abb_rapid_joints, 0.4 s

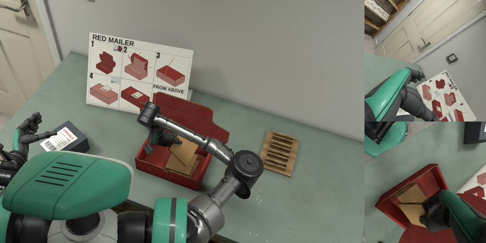R joints 86 44 -75 113 64 -106 -24, 470 -202 149, 17 -78 -60, 24 63 -74, 2, tips 15 37 124, 20 56 126, 3 54 125, -13 52 121, -28 50 110. L joints -16 19 18 144 35 -37 91, 468 240 222, 69 -72 -1, -72 -68 14, 96, tips 15 12 123, 21 -106 124, 4 -106 125, -13 -107 122, -28 -104 102. Torso joints 236. Base. Camera -342 -224 1280, 63 0 -78, 4 -100 3
T_ROB_R: MoveAbsJ [86.1,44.1,-74.6,113.1,63.7,-106.3,-24.3], vmax, fine, tool0;
T_ROB_R: g_MoveTo 2.3;
T_ROB_R: Set_thumb [15.1,37.4,124.1];
T_ROB_R: Set_index [20.4,55.9,125.6];
T_ROB_R: Set_middle [3.1,53.5,124.8];
T_ROB_R: Set_ring [-12.6,52.0,121.5];
T_ROB_R: Set_little [-27.7,50.4,109.6];
T_ROB_L: MoveAbsJ [-15.9,18.9,18.1,143.9,34.6,-37.3,91.1], vmax, fine, tool0;
T_ROB_L: g_MoveTo 96.0;
T_ROB_L: Set_thumb [15.1,12.0,123.1];
T_ROB_L: Set_index [21.1,-105.6,124.2];
T_ROB_L: Set_middle [4.0,-106.2,125.3];
T_ROB_L: Set_ring [-12.6,-106.9,121.5];
T_ROB_L: Set_little [-28.1,-104.4,102.2];
Set_torso [235.5];
Set_base [0.0,0.0,0.0];

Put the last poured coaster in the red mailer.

T_ROB_R: MoveAbsJ [85.0,42.4,-76.8,111.5,61.6,-106.5,-24.5], vmax, fine, tool0;
T_ROB_R: g_MoveTo 0.0;
T_ROB_R: Set_thumb [13.9,56.7,116.1];
T_ROB_R: Set_index [20.5,43.1,120.0];
T_ROB_R: Set_middle [4.4,46.2,121.4];
T_ROB_R: Set_ring [-12.3,50.8,120.5];
T_ROB_L: MoveAbsJ [-15.9,18.9,18.1,143.8,34.7,-37.2,91.1], vmax, fine, tool0;
Set_base [0.1,0.1,0.0];
